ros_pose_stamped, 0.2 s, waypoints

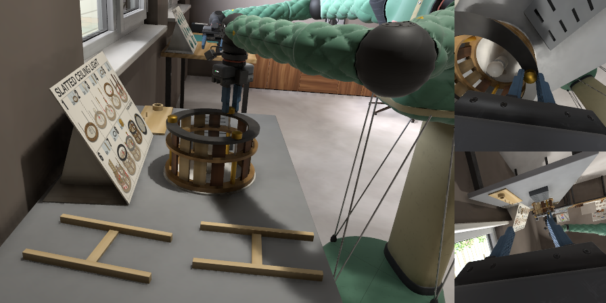R 702 -524 973, 15 89 -42, -99 17 1, 66. L 675 154 920, 0 0 -100, -82 -57 0, 25. Camera 791 1214 1259, -10 -91 -41, -99 8 8
right_pose: {position: {x: 0.7019, y: -0.5239, z: 0.9729}, orientation: {x: -0.542, y: 0.647, z: 0.348, w: 0.408}}
right_gripper: {position: 0.0663}
left_pose: {position: {x: 0.6754, y: 0.1537, z: 0.9200}, orientation: {x: -0.887, y: 0.462, z: 0.001, w: 0.001}}
left_gripper: {position: 0.0252}

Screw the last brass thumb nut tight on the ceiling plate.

right_pose: {position: {x: 0.7020, y: -0.5240, z: 0.9726}, orientation: {x: -0.542, y: 0.647, z: 0.348, w: 0.409}}
left_pose: {position: {x: 0.6750, y: 0.1544, z: 0.9207}, orientation: {x: -0.887, y: 0.462, z: 0.001, w: 0.001}}
left_gripper: {position: 0.0402}
